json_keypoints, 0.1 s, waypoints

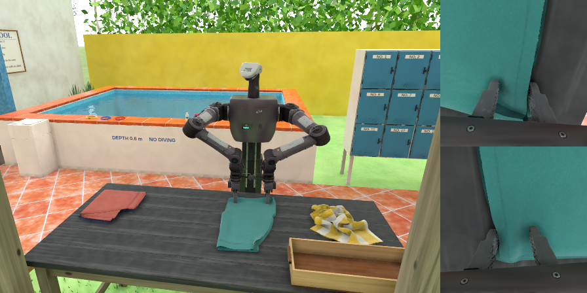R 334 -93 15, 9 0 -100, 100 0 9, 41. L 331 94 15, 9 0 -100, -100 0 -9, 38. Base. Camera 1879 -39 898, -94 -9 -34, -9 100 -1
{"right": {"points": [324.1, -93.3, 134.2, 304.0, -93.2, 12.0, 364.9, -92.9, 17.3]}, "left": {"points": [319.9, 94.1, 134.1, 302.0, 94.2, 12.0, 359.4, 94.1, 17.2]}, "base": [0.0, 0.0, 0.000]}

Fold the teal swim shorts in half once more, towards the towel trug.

{"right": {"points": [324.7, -93.3, 132.4, 309.4, -93.0, 10.0, 366.2, -92.8, 16.2]}, "left": {"points": [320.5, 94.1, 132.1, 307.6, 94.2, 9.9, 360.6, 94.6, 16.0]}, "base": [0.1, 0.2, 0.000]}
